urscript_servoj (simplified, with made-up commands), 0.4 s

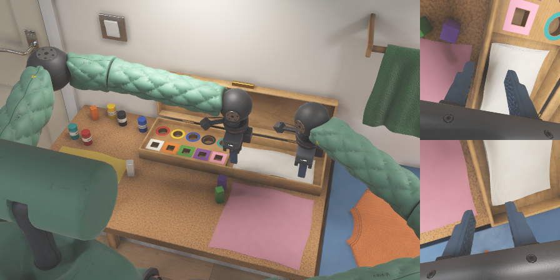R joints 92 66 -89 117 -96 85 -39, 715 -362 910, 17 0 -98, 98 0 17, 40. L joints 100 13 -99 101 88 -81 -3, 716 -162 909, 17 0 -99, 99 0 17, 40. Torso joints 548. Base. Camera -289 -382 1882, 71 21 -67, 29 -96 0
right: servoj([1.6041, 1.1505, -1.5600, 2.0366, -1.6839, 1.4871, -0.6802])
right: rq_move(162)
left: servoj([1.7454, 0.2354, -1.7222, 1.7549, 1.5423, -1.4181, -0.0500])
left: rq_move(161)
set_torso([0.548])
set_base([0.000, 0.000, 0.0000])

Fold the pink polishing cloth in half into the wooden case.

right: servoj([1.6105, 1.1495, -1.5533, 2.0374, -1.6631, 1.5058, -0.6802])
left: servoj([1.7510, 0.2404, -1.7134, 1.7613, 1.5583, -1.4287, -0.0511])
set_base([0.000, 0.000, -0.0001])
